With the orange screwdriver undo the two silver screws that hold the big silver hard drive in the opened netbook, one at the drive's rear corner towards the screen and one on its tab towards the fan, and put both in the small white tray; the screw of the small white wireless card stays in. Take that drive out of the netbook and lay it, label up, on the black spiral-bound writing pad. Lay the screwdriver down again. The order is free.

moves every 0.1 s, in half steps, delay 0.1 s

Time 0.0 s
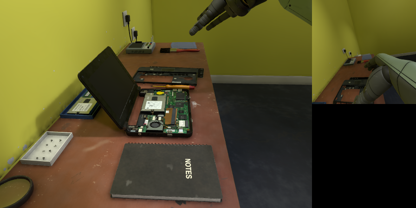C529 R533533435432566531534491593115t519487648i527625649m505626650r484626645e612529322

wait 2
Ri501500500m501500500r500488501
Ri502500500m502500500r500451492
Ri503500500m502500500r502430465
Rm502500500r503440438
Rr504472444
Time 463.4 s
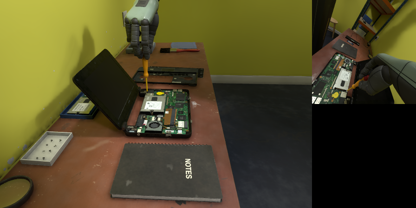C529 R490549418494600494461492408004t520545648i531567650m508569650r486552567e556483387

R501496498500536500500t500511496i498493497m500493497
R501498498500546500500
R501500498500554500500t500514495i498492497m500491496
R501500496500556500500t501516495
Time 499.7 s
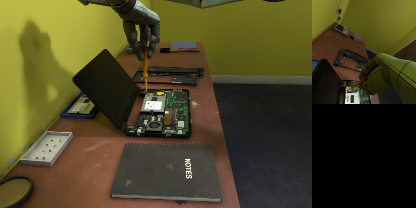C529 R488550417507600505555492583004t520544648i531566649m508569650r486552567e550498353

Ri498493498
hold
hold
hold
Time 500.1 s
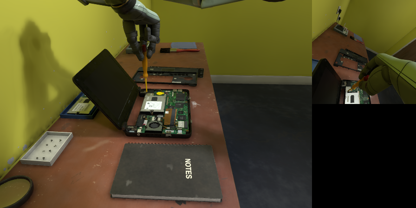C529 R488550417507600505555492583004t520544648i531566650m508569650r486552567e550498353

R499500498
R501500496
hold
R500498500
hold
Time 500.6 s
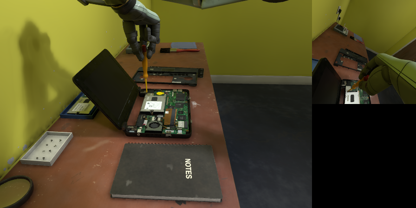C529 R488550417506600505555492583004t520544648i531566650m508569650r486552567e550498353

hold
hold
R499500502
hold
R499500502
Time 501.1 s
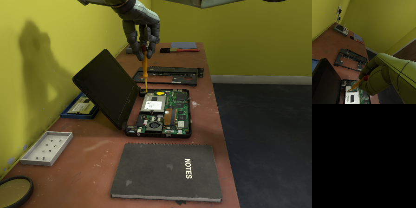C529 R488550417507600505555492583004t520544648i531566650m508569650r486552567e550497353

hold
hold
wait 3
R499498498
hold
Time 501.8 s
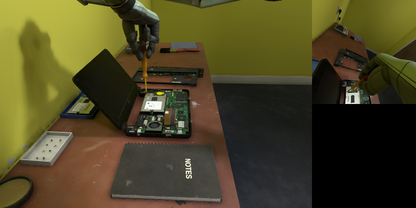C529 R487550417507600505555492583004t520544648i531566650m508569650r486552567e550497353

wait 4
R502500501
Rt502511497
hold
hold
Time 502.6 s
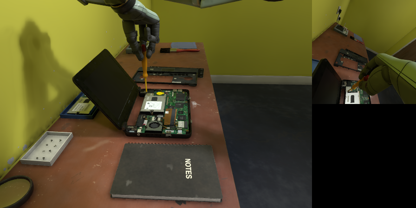C529 R488550417507600505555492583004t520544648i531566650m508569650r486552567e550497353

hold
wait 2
R499500498
R497500497
hold
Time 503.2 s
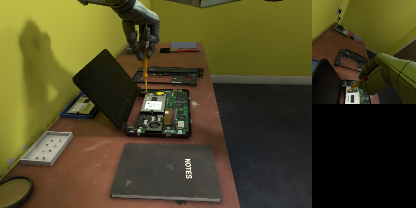C529 R487550417507600505555492583004t520544648i531566650m508569650r486552567e550497353

hold
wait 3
R500502500
R500506500
hold
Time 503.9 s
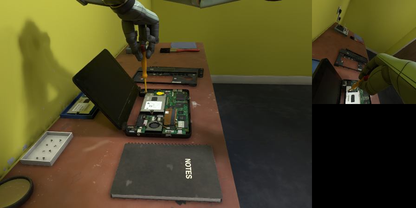C529 R487550417507600505555492583004t520544648i531566650m508569650r486552567e550497353

Rt502512496
R502504499t502514495i498492496m500493497
Rt502516494i498491496m500492496
Rt502517494i498490496m500491496
hold
R502502499498498501500
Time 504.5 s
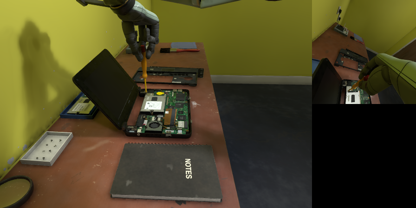C529 R487550417506600505555492583004t520545648i531566649m508569649r486552567e550497353

R502502499498488501500
R501504498500474500500
R501504496500456500500
R503504495500442500500
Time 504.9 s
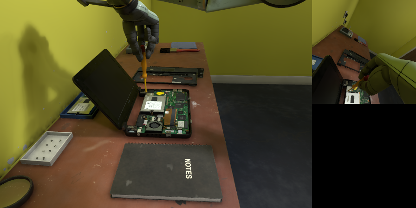C529 R487550417506600505543493590004t520545648i531566650m508569649r486552567e553500352

R505504497500438500500
R505504497500436500500
R503504497500436500500
R503504497501438502500
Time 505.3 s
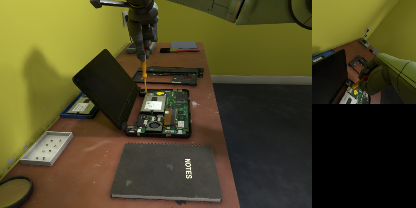C529 R487550416504600507497493600004t521545648i531566650m508569649r486552567e566508347

R506504498501438502500
R506504498500436500500
R506504498498438501500
R506504498499440502500
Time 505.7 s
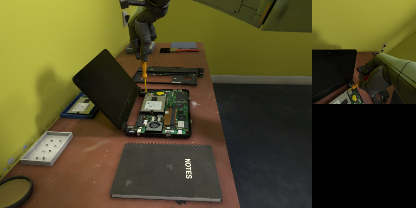C529 R488550416500600508452493587004t521545648i531566650m508569649r486552567e578513345

R504504499499440502500
R504504499500442500500
R504504501500442500500
R504504501498442501500
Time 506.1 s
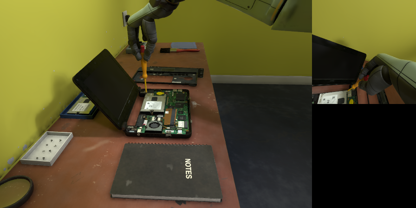C529 R488550416497600508419493558004t521545648i531566650m508569649r486552567e584514346

R506504500498442501500
R507504502498440501500
R505504503498436501500
R503504503498436501500
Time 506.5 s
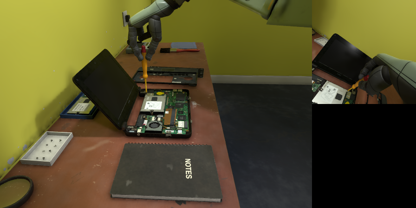C529 R489550416493600505402493517004t521545648i531566650m508569649r486552567e584513352

R503504503498436499500
R503504503498436499500
R503504503498436499500
R503504503499438498500
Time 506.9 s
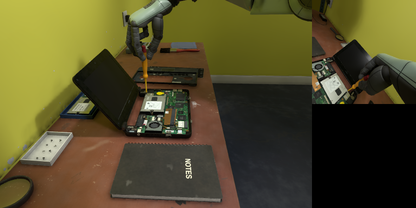C529 R490550416492600502405493469004t521545648i531566650m508569649r486552567e578508363

R501504504499438498500
R501502504498436499500
R501504504498436499500
R501504502499438498500
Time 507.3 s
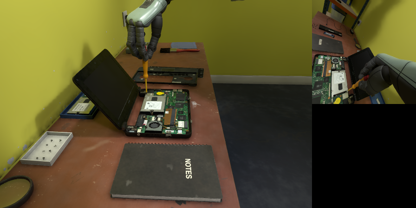C529 R490550417492600498430493429004t521545648i531566650m508569649r486552567e568498376

R501502502499446498500
R501502502499458498500
R500502500499472498500
R500502500499486498500t500515495i497491496m500493497
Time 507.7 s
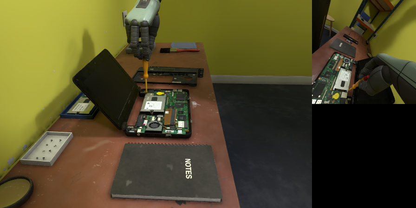C529 R490550417494600495460493409004t521545648i531566650m508569649r486552567e558486386

Rt500513496i497492497m500494498
R502502499500500500500t500512496
Rt500514496i498491497
Rt500516494i498490496m500492496
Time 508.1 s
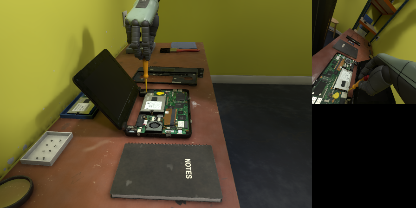C529 R490550417494600495463493407004t521544648i531567650m508569650r486552567e556483387

R498500501t500517494i498489496
R498496501
R500492500500504500500t500514495i497491496m500493497
R500492500500510500500t500510497i498493497m500494498
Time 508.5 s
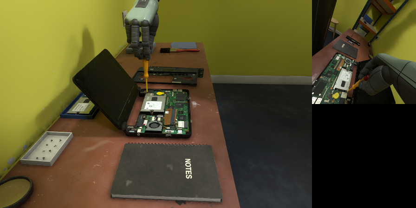C529 R490550417494600495463493407004t520545648i531566650m508569650r486552567e556483387

R502494499500518500500
R502494499500530500500
R501498498500542500500t500511496
R501500498500552500500t501513495i498492497m500493497
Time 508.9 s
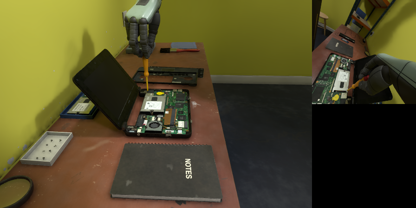C529 R490548417494600496447493416004t520544648i531566649m508569650r486552567e560488384

R501500496500558500500t501515495i497491497m500492497
R499500496498558501500t501517494i497490496m500491496
R499500498498558501500
R499500498501560502500
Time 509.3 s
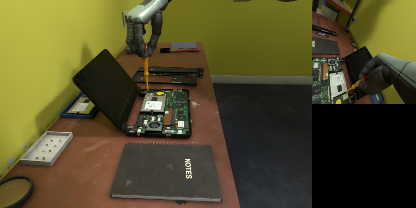C529 R490548417493600498416493446004t520544648i531566650m508569650r486552567e570500374

R499502496501560502500m499492496
R501500496500558500500
R499500498500558500500
R499502498502558499500
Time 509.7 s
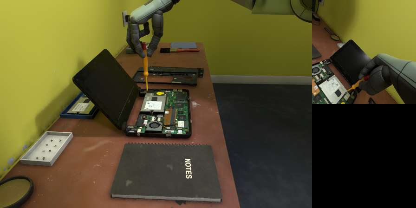C529 R490548417492600501401493489004t519545648i531566649m507569650r486552567e578508362

R497502497502558499500
R497500497502560501500
R497500497502560501500
R497500497502558499500
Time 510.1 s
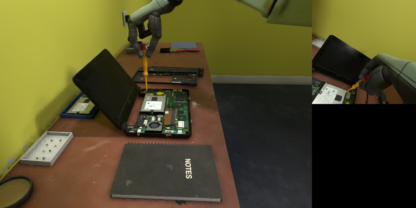C529 R489548416493600504406492534004t519545648i531566649m507569650r486552567e584513352

R498500499500558500500
R498502499500558500500
R496502499501558498500
R496500499501560498500
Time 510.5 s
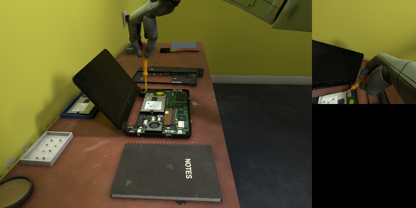C529 R489548416495600506430492571004t519545648i531566649m507569650r486552567e584514346

R496500499501560498500
R496502499501558498500
R496502501499560498500
R496500501499560498500
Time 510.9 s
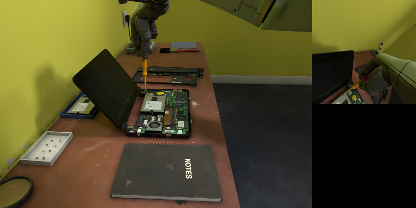C529 R488548416499600508469492595004t519545648i531566649m507569650r486552567e578513345

R496500501501558498500
R496500501499558498500
R496500501499560498500
R496500501499560496500
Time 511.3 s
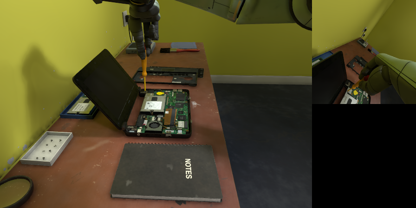C529 R488548416501600507513492599004t519545648i531566649m507569650r486552567e567508347

R496500501499556496500
R499500502499548498500
R501500502499538498500
R500500500498526499500
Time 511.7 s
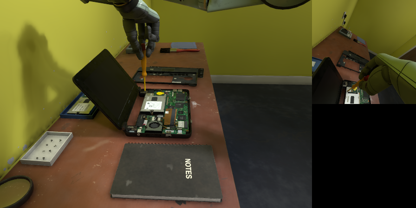C529 R487549417505600506551492586004t519545648i531566649m507569650r486552567e553500351

R500500500498514499500
R500502500500506500500
R500500500t502512496i498493497m501494497
R502500499t502511497i498494498
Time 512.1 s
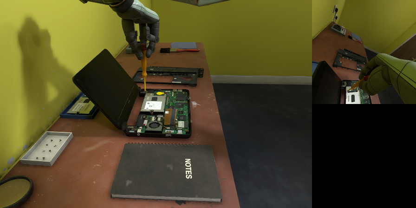C529 R487549417506600505559492580004t519545648i531566649m507569650r486552567e549497353

hold
hold
hold
R501502498
R503504497
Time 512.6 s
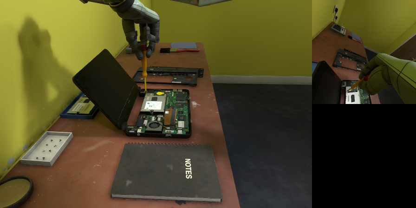C529 R487549417506600505559492580005t520544648i530567650m508569650r486552567e549497353

R503504497
hold
hold
hold
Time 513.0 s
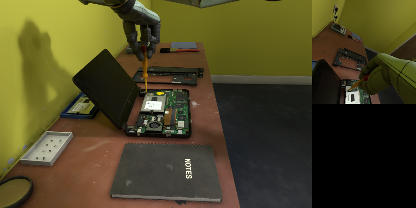C529 R488550416506600505559492581005t520544648i530567650m508569650r486552567e550497353

hold
hold
R500498500
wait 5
R500504500
R500506500
R500504500
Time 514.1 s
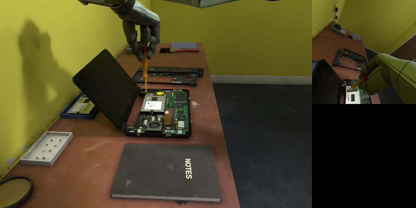C529 R488550416506600505559492580005t520544648i530567650m508569650r486552567e549497353

Rt501513496
Rt502515495i498492497m499492497
Rt502516494i498491496m499491496
Rt502517494
Rm500491496
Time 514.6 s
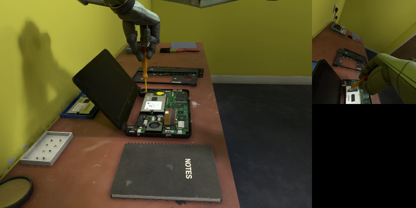C529 R488550416506600505559492580004t520545648i530567649m507569650r486552567e549497353

R502504499500498500500i498490497
R502502499500488500500
R501502498499478498500
R501504498500464500500
R504504499500452500500
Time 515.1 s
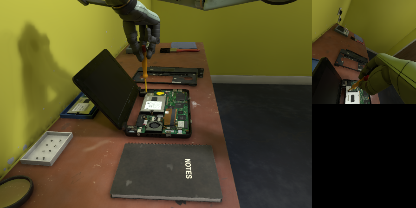C529 R488550416506600506552492585004t520545648i531566650m508569650r486552567e552499352

R506504498500448500500
R506504498500448500500
R504504499500448500500
R504504499500448500500
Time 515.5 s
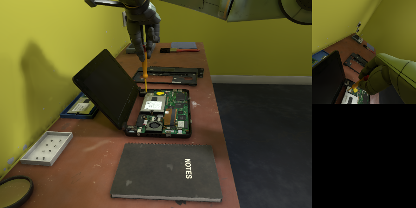C529 R488550416503600507517492598004t521545648i531566650m508569649r486552567e564507347

R504504499500448500500
R504504499500448500500
R504504499500448500500
R504504501499448502500
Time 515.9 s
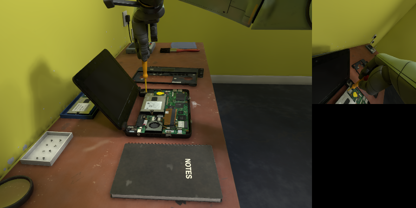C529 R488550416501600508478492597004t521545648i531566650m508569649r486552567e575511345

R504504501499446502500
R506504500500446500500
R504504501500448500500
R504504501500448500500
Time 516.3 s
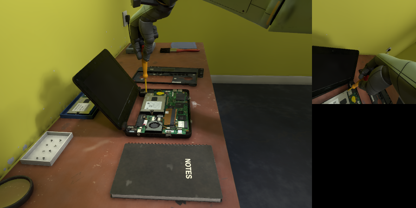C529 R489550416497600508442492581004t521545648i531566650m508569649r486552567e583514344

R504504501500448500500
R503504503498448501500t500517494
R503504503498448501500
R503504503498448501500
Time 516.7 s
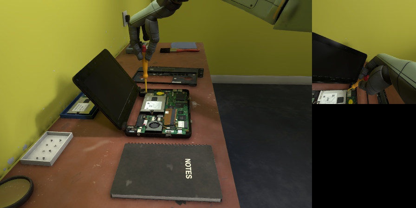C529 R489550416495600506415492553004t521545648i531566650m508568649r486552567e585514347

R502504501500446500500
R502504501500446500500
R503504503498448501500
R501504504498448499500
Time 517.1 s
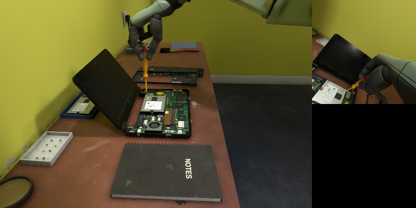C529 R490550417492600504402492515004t521545648i531566650m508568649r486552567e583512354

R501504504499448498500
R501504504499448498500
R501504504498448499500
R501504502498448501500
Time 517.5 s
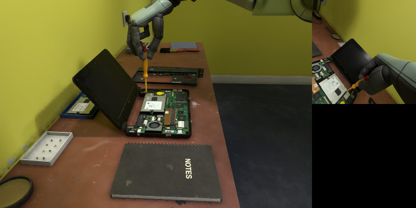C529 R490550417492600501403492477004t521545648i531566650m508569649r486552567e578507364

R501502502500448500500
R501502504499448498500
R499504504499446498500
R499504502499448498500
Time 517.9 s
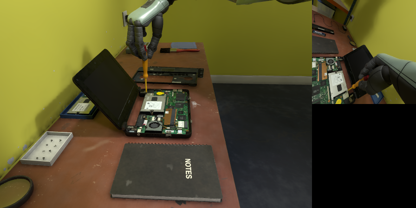C529 R490550418492600498420492441004t521545648i531566650m508569649r486552567e570500374

R499504502499448498500
R499504502499448498500
R496504501499452498500
R496504501499456498500t499516494m500492497
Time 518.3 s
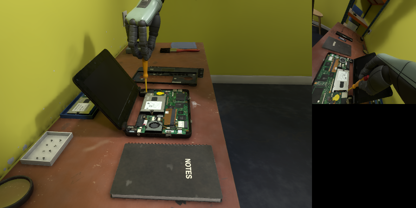C529 R490550418494600495449492414004t520545648i531566650m508569649r486552567e560487385

R498504501500462500500
R500504500502468499500
R500502500501480498500
hold
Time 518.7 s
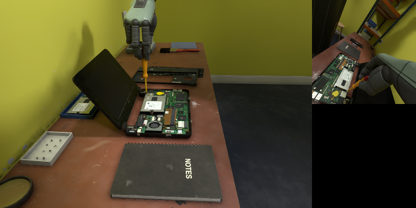C529 R489550418495600493476492403004t519545648i531566650m508569650r486552567e550474392

hold
R500504500500500500500
hold
hold
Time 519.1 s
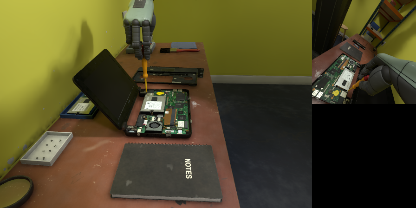C529 R489550418496600493480492402004t519545648i531566650m508569650r486552567e548470393

R501502502
R501496502
R500490500t502517494i498491496m500491496
R500482500
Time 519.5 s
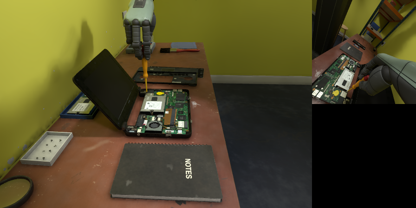C529 R489550418496600493480492402004t519545648i531566650m508569650r486552567e548470393

R502478499
R500480500
R500488500
R500494500
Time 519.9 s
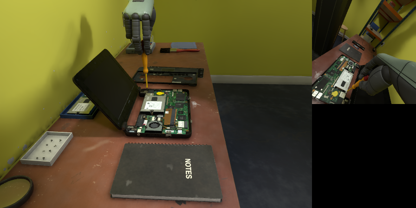C529 R489546418496600493479493402004t519545648i531566650m508569650r486552567e550473391

hold
hold
R500498500500508500500
R500498500500516500500
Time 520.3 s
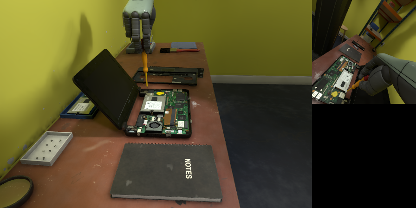C529 R489545418496600493479492403004t519545648i531566650m508569650r486552567e550474391

R504496501500526500500
R507496502500538500500
R507496504500548500500
R508494508501554502500
